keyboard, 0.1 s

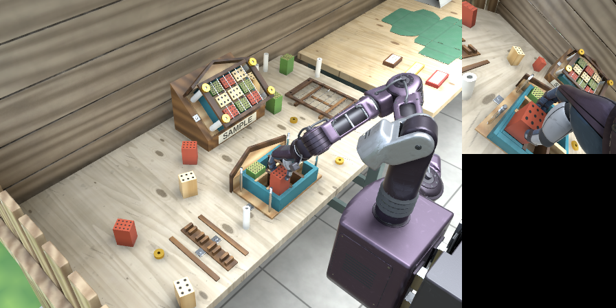R 143 948 952, 0 100 0, -71 0 71, 34, tips 13 15 104, 20 61 105, 5 61 105, -8 35 47, -18 35 43. Base. Camera 1076, 0 67 74, 100 0 0

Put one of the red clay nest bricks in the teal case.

> f14 x15
